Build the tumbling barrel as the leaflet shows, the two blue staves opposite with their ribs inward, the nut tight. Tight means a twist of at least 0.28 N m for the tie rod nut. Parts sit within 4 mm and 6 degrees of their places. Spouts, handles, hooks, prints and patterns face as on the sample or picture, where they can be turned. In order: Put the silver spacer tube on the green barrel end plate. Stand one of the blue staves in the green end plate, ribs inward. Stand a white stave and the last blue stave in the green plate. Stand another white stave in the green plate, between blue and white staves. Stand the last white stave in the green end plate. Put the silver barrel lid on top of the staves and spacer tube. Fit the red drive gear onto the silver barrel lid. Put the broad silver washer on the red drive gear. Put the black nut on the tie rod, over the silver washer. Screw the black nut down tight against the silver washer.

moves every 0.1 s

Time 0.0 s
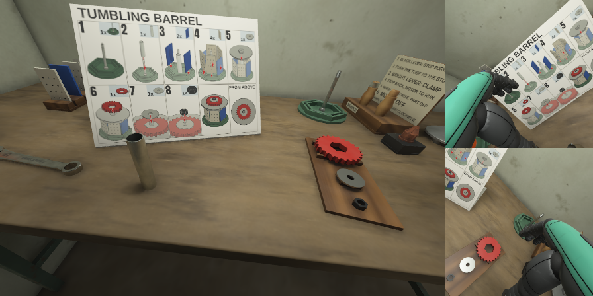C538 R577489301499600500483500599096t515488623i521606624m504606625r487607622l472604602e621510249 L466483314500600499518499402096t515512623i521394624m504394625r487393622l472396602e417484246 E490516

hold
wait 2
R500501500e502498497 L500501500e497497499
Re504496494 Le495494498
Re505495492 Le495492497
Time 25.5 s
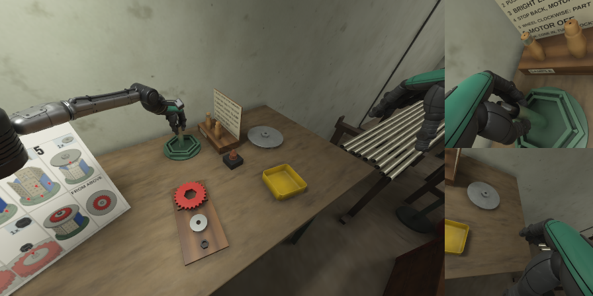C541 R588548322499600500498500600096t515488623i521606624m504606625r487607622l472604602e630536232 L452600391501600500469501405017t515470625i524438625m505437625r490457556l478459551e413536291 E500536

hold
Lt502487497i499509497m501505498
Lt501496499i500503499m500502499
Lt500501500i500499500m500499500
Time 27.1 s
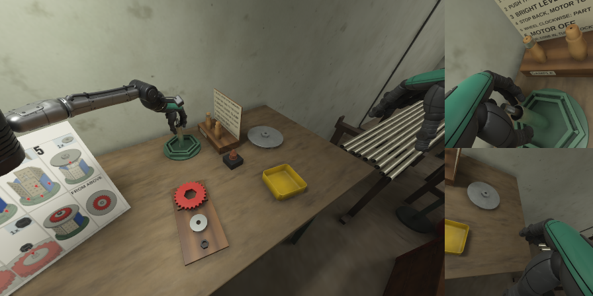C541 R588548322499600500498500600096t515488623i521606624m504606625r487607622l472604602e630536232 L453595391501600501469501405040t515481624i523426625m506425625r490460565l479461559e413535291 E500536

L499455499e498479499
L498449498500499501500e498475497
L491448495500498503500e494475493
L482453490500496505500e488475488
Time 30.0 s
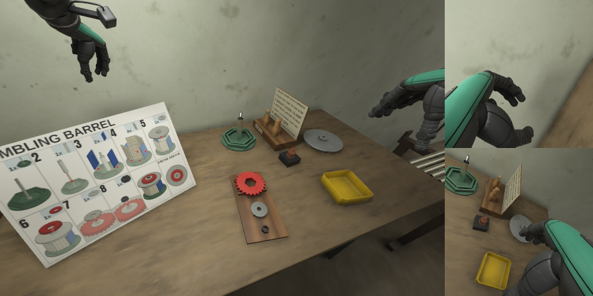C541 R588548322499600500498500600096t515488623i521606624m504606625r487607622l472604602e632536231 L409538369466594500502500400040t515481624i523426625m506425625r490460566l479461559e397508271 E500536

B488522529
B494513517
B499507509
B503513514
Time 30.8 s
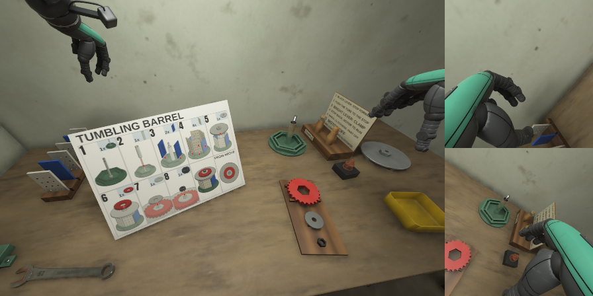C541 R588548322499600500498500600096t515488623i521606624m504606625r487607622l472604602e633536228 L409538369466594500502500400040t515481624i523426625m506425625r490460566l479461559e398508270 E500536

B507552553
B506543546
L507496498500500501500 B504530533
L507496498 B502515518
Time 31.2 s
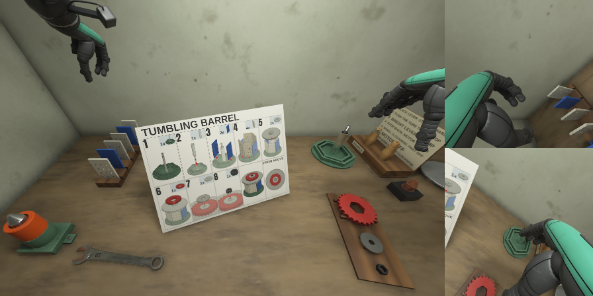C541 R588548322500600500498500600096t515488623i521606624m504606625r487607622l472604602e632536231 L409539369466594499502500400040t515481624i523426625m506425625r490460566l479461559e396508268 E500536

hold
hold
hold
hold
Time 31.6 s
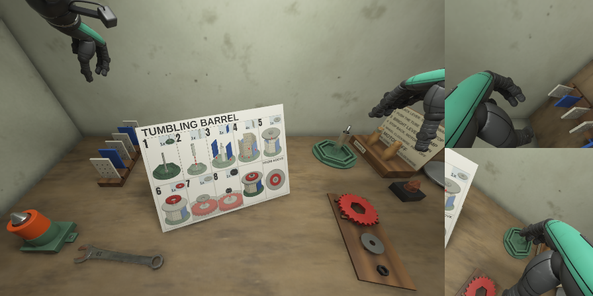C541 R588548322499600500498500600096t515488623i521606624m504606625r487607622l472604602e628536232 L409537369465594500502500400040t515481624i523426625m506425625r490460566l479461559e392508268 E500536

hold
hold
hold
hold
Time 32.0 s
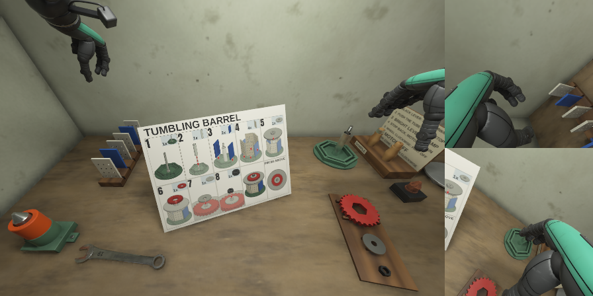C541 R588548322499600500498500600096t515488623i521606624m504606625r487607622l472604602e630536232 L409538369466594499502500400040t515481624i523426625m506425625r490460566l479461559e394508268 E500536

hold
L500502501
L496512506t500495500i500505500m500505500
L493524512t500490500
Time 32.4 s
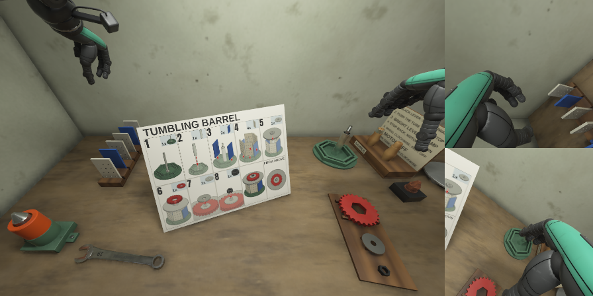C541 R588548322499600500498500600096t515488623i521606624m504606625r487607622l472604602e630536232 L408541371466594499502500400035t515478624i523429625m506428625r490460566l479461559e394509269 E500536

L492535518t500496500i500505500m500505500
L490541522t500497500i500505500m500505500
L490544524t500498500i500504500m500505500e507515514
L490545524e509514514
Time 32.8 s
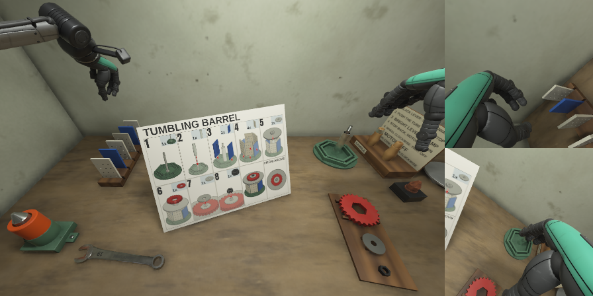C541 R588548322499600500498500600096t515488623i521606624m504606625r487607622l472604602e630536232 L404559380466594499502500400024t515473624i523434625m506434625r490460566l479461559e396515274 E500536

L490546522t500501500m500501500e510515515
L491546520t500495499i500504499m500503499r500500499l500500499
L493545514t500501500i500501500m500501500r500499500l500500501
L496542508t500496499i500502499m500502499r500500499l500500499
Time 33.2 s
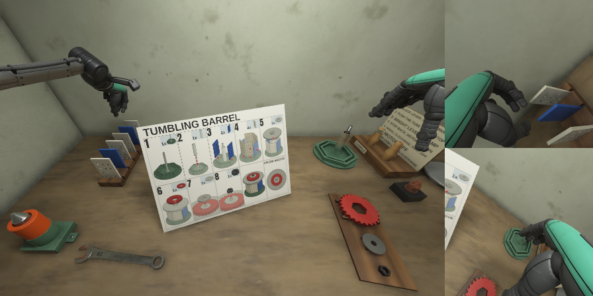C541 R588548322499600500498500600096t515488623i521606624m504606625r487607622l472604602e630536232 L400579387465594499502500400020t515471624i523437625m506436625r490460566l479461559e400522281 E500536

L499533504t500501501i500498501m500499501r500500501l500500501
L500523501t500499500i500501500m500501500r500501500l501500500
L500512500t500495499i500502499m500502499r500500498l501500499
Lt500500501i500499500m500499500r499500500l501500500
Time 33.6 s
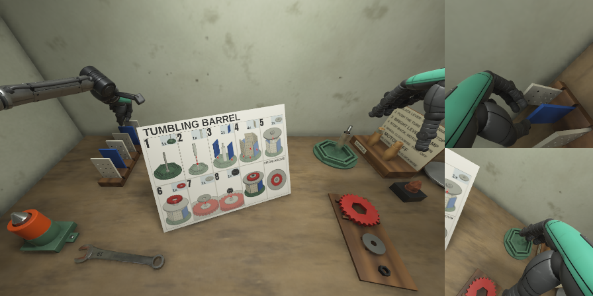C541 R588548322499600500498500600096t515488623i521606624m504606625r487607622l472604602e630536232 L400588388465594499502500400018t515470624i523437625m506437625r490460565l479461559e400527282 E500536

Lr500500501
Lt500503501l500500501
L499501499
L498510500499500499500
L497519501
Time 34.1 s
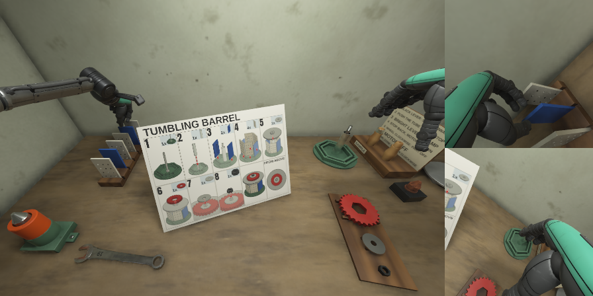C541 R588548322499600500498500600096t515488623i521606624m504606625r487607622l472604602e630536232 L400589388465594500502500400021t515471625i523435625m506435625r490460566l479461560e400528282 E500536

L499521501
L500518500e502504501
L500510500
hold
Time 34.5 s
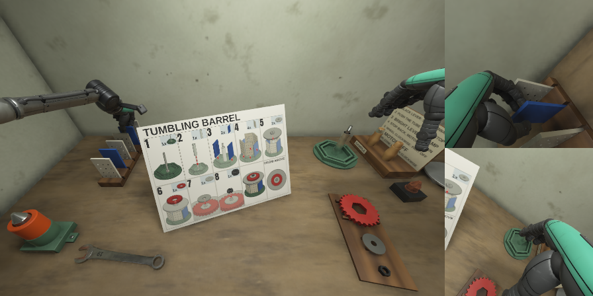C541 R588548322499600500498500600096t515488623i521606624m504606625r487607622l472604602e630536232 L399597388466594499502499400021t515471625i523435625m506435625r490460566l479461560e402531283 E500536

hold
hold
Lt500496500i500503500m500502500
Lt500494500i500505500m500505500
Lt500494500i500505500
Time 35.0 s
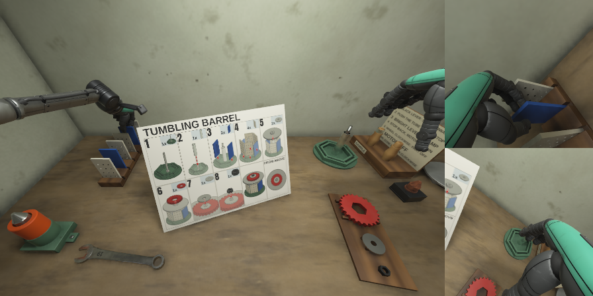C541 R588548322499600500498500600096t515488623i521606624m504606625r487607622l472604602e630536232 L399597388466594499502499400018t515469625i524437625m506436625r490460566l479461560e402531284 E500536

Lt500495500i500505500m500505500
Lt500495500i500505500m500505500
Lt500495500i500505500m500505500
Lt500499500i500501500m500505500
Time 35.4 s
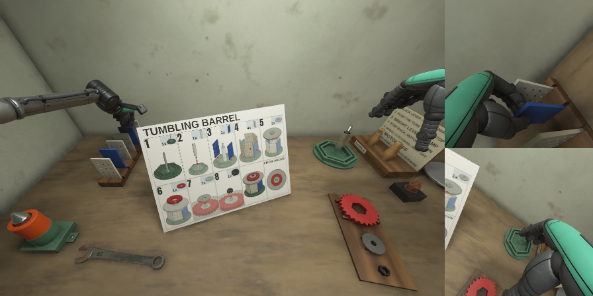C541 R588548322499600500498500600096t515488623i521606624m504606625r487607622l472604602e630536232 L399597388466594499502499400006t515463625i524442626m506444625r490460566l479461560e402531284 E500536

Lt500500499m500505500
Lt500494498i499504499m500501499
Lt501488496i499506498m500502498r500499498l500500498
Lt501483495i499508497m499504497r500500497
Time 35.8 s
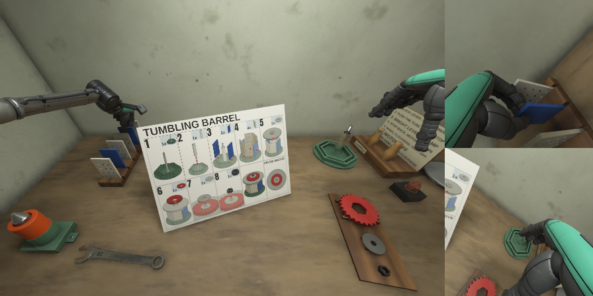C541 R588548322499600500498500600096t515488623i521606624m504606625r487607622l472604602e630536232 L399597388466594499502499400004t515463625i524443626m506445625r490460566l479461559e402531284 E500536

Lt502483495i498510497m499506497r500500497l501500497
L500498499t501485495i498511496r500500497
L500486499r500500497l501499497
L500471500r500500497
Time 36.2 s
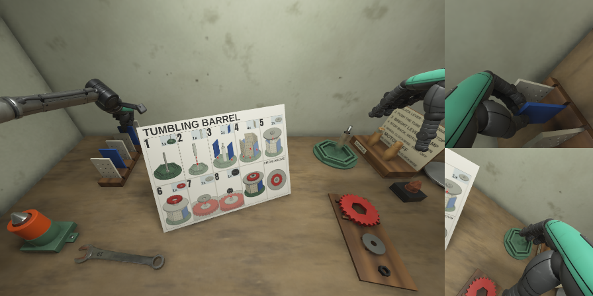C541 R588548322499600500498500600096t515488623i521606624m504606625r487607622l472604602e630536232 L399595388466594499502499400003t515462625i524442626m506445625r490460562l479461556e401530283 E500536

L500458499
L500451499i498508497m500507496r500500497l500500498
L500448499e501479497
L501448500
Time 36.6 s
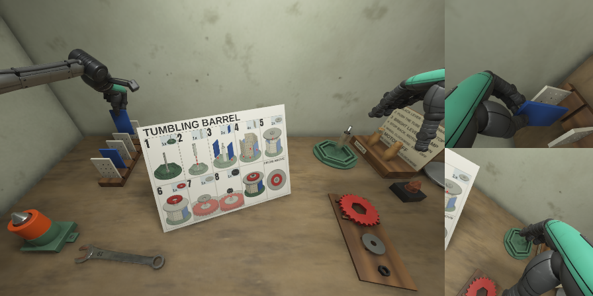C541 R588548322499600500498500600096t515488623i521606624m504606625r487607622l472604602e630536232 L399576388466594499502499400001t515461624i524444626m506445625r491460559l479460553e400523281 E500536

L505451500500501500500t502485495r499499498l500499498
L510459500500505500500
L514466500500511500500
L517473500500515500500r500498499l500499499
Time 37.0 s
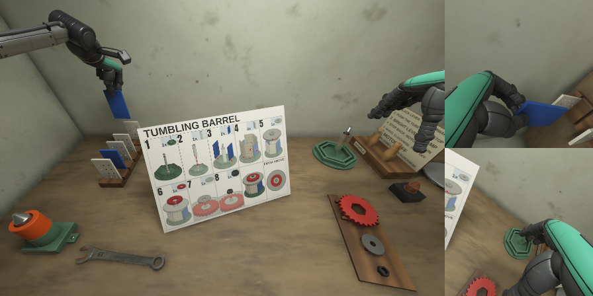C541 R588549322499600500498500600096t515488623i521606624m504606625r487607622l472604602e630536232 L403558389466594502493500400001t515461624i524444626m506445625r490459557l479459551e402518281 E500536

L520477500500517500500
L522478500500518500500
L523477500500518500500e504494499
L523477500500518500500e506493500
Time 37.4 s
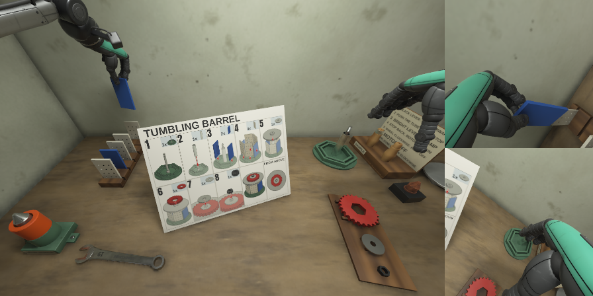C541 R588548322499600500498500600096t515488623i521606624m504606625r487607622l472604602e630536232 L413547389468594511467500406001t515461625i524444626m506445625r490458556l478458551e403515281 E500536

L523477500500518500500
L523476500500518500500
L523477500500518500500
L523478500500518500500
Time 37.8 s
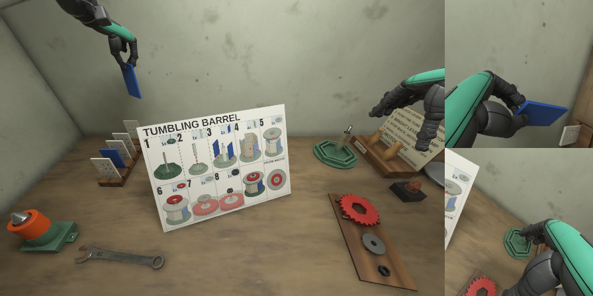C541 R588548322499600500498500600096t515488623i521606624m504606625r487607622l472604602e630536232 L422538390471594518446500416001t515461625i524444626m506445625r490458556l478458551e407513283 E500536

L523478500500518500500
L522478500500517500500
L521479500500517500500
L520480500500516500500
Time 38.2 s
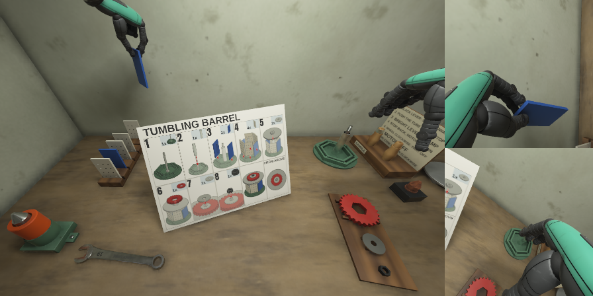C541 R588548322499600500498500600096t515488623i521606624m504606625r487607622l472604602e630536232 L433527390478594526423500436001t515461625i524444626m506445625r490458556l478458551e416510287 E500536

L516484500500512500500
L511488500500509500500
L506494500
L502498500
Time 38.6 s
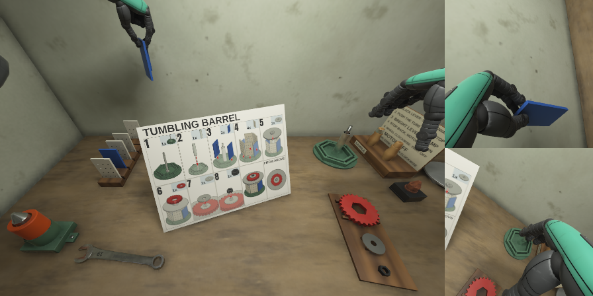C541 R588548322499600500498500600096t515488623i521606624m504606625r487607622l472604602e629536232 L438522391482594529415500448001t515461625i524444626m506445625r490458556l478458551e427508290 E500536

hold
hold
hold
hold
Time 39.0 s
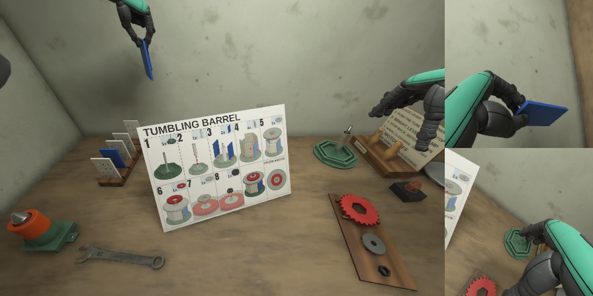C541 R588548322499600500498500600096t515488623i521606624m504606625r487607622l472604602e630536232 L438522391482594529415500447001t515461625i524444626m506445625r490458556l478458551e428508291 E500536

B499498498
B497491490
B494481480
B491471470
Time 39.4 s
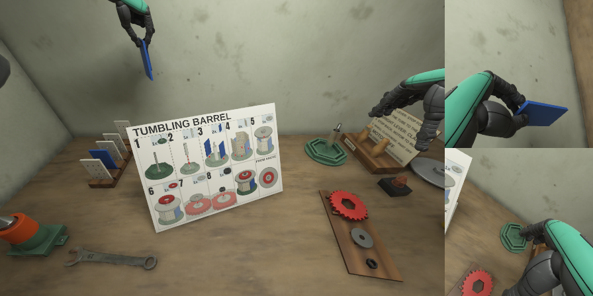C541 R588547322500600500498500600096t515488623i521606624m504606625r487607622l472604602e630536233 L438523391483594529415501447001t515461625i524444626m506445625r490458556l478458551e427508290 E500536

B489464463
B487459457
B486457455
B486458456
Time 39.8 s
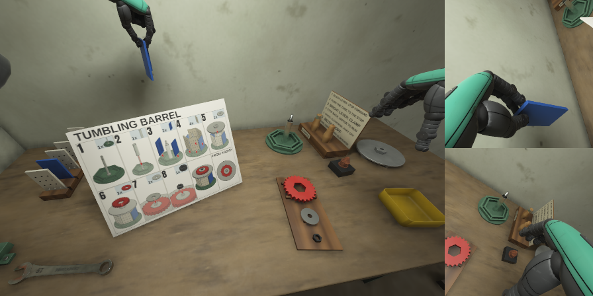C541 R588548322499600500498500600096t515488623i521606624m504606625r487607622l472604602e629536232 L438522391482594529415500447001t515461625i524444626m506445625r490458556l478458551e427508290 E500536

B487462460
B489468466
B492476475
B496486485
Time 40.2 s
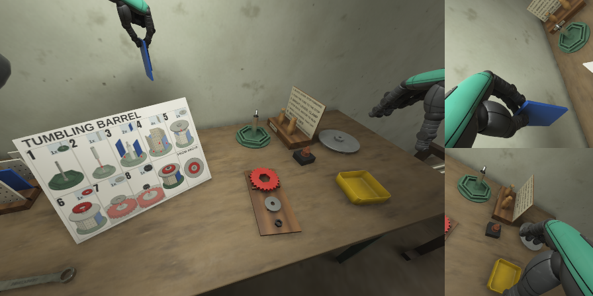C541 R588548322498600500498500600096t515488623i521606624m504606625r487607622l472604602e627536233 L438522391482594529415500447001t515461625i524444626m506445625r490458556l478458551e425508291 E500536

B499493492
B503489487
B508476473
B512461458
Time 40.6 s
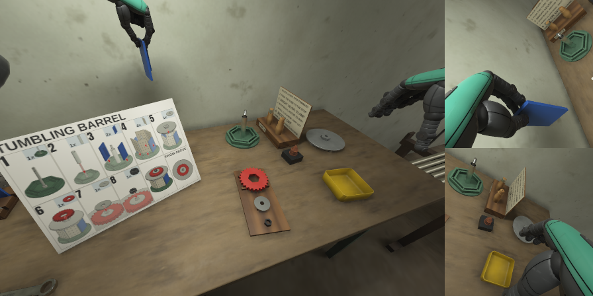C541 R588547322500600500498500600096t515488623i521606624m504606625r487607622l472604602e633536233 L438523391483594529415501447001t515461625i524444626m506445625r490458556l478458551e431508291 E500536

B513450448
B513446444
B513450446
B511460455
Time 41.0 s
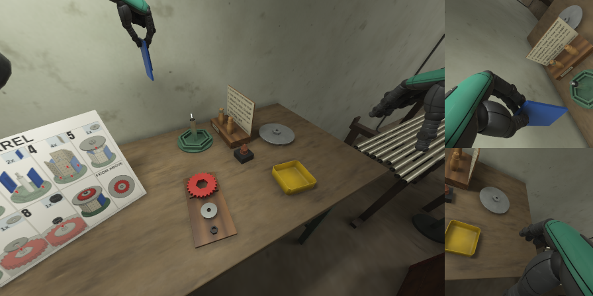C541 R587549322498600499498501600096t515488623i521606624m504606625r487607622l472604602e625536232 L439522391481594529415499447001t515461625i524444626m506445625r490458556l478458551e422508288 E500536

B507473470
B503489486
hold
hold
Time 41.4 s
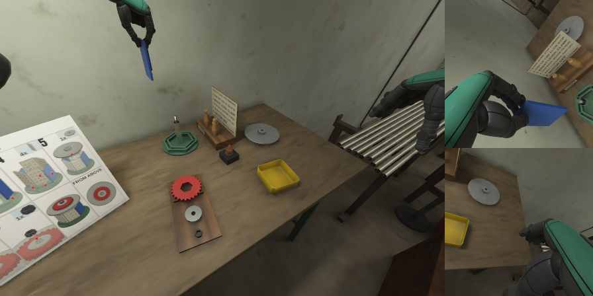C541 R588548322499600500498500600096t515488623i521606624m504606625r487607622l472604602e630536232 L438522391482594529415500447001t515461625i524444626m506445625r490458556l478458551e428508291 E500536

hold
hold
Lt501486495i499507498m499508497
hold
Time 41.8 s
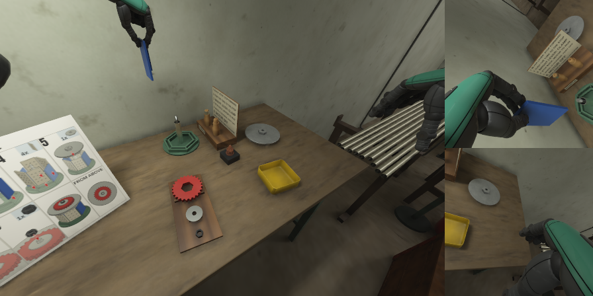C541 R588548322499600500498500600096t515488623i521606624m504606625r487607622l472604602e629536232 L438522391482594529415500447001t515461624i525444626m506445625r490458556l478458551e427508290 E500536

hold
hold
hold
L500514500500501499500
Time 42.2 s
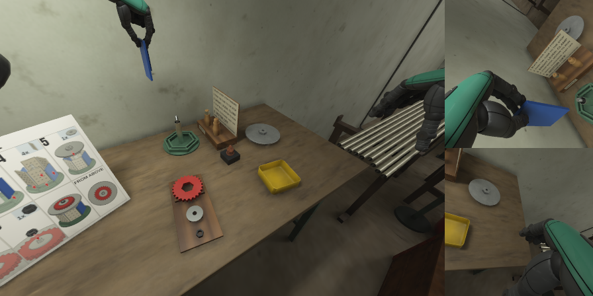C541 R588548322499600500498500600096t515488623i521606624m504606625r487607622l472604602e630536232 L438523391482594529415500447001t515461625i525444626m506445626r490458556l478458551e428508291 E500536

L500530499500502499500
L497543499500502499500
L496549499499503498500
L497553498499503497500e474525495
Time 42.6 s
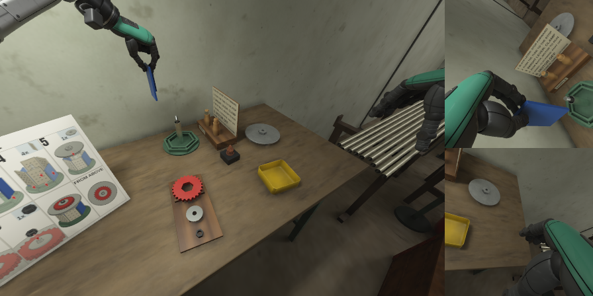C541 R588548322499600500498500600096t515488623i521606624m504606625r487607622l472604602e630536232 L438542390485595529413502451001t515461625i525444626m506445626r490458556l478458551e414518288 E500536

L498553498500503497500
L499553498500502498500
L499553499500502499500
L499554500
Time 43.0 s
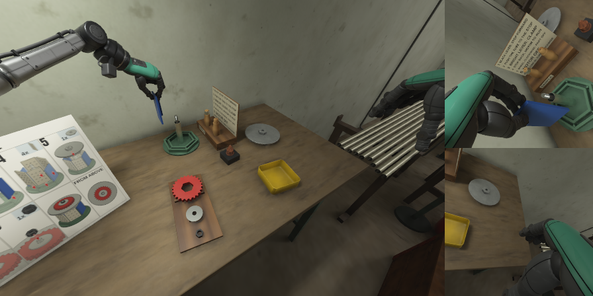C541 R588548322499600500498500600096t515488623i521606624m504606625r487607622l472604602e630536232 L437566390488595529412503453001t515461625i525444626m506445626r490458556l478458551e406529286 E500536

L500553500e494520498
L500549500e497517500
L500543500
L500532500500500499500
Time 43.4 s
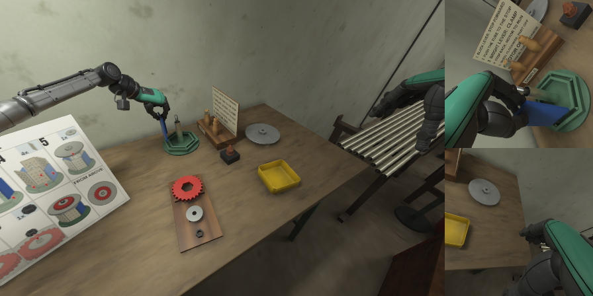C541 R588548322499600500498500600096t515488623i521606624m504606625r487607622l472604602e630536232 L437585390488595529412503453001t515461625i525444626m506445626r490458556l478458551e404537286 E500536

L500520500
L500509499
L500502499
hold
